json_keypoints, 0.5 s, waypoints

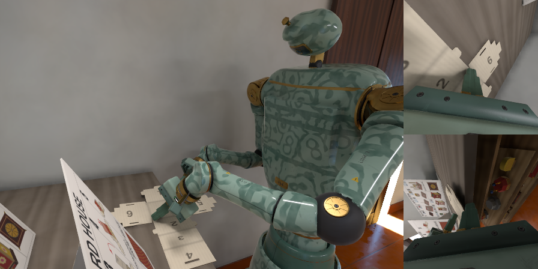R 467 -197 782, 82 30 -49, -42 -26 -87, 0. L 573 -50 796, 50 -47 -73, 39 -63 67, 0. Base. Camera 730 527 1205, -43 -87 -26, -90 43 7
{"right": {"points": [368.5, -233.0, 840.9, 470.8, -194.2, 790.6, 462.3, -199.4, 773.2]}, "left": {"points": [513.2, 5.7, 884.3, 576.5, -56.6, 803.0, 568.7, -44.0, 789.7]}, "base": [0.0, 0.0, 0.000]}

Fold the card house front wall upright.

{"right": {"points": [397.1, -218.8, 902.7, 485.3, -169.6, 837.1, 476.3, -178.3, 821.5]}, "left": {"points": [513.8, 5.3, 880.8, 576.7, -56.6, 798.9, 568.8, -43.9, 785.6]}, "base": [0.0, -0.1, 0.000]}
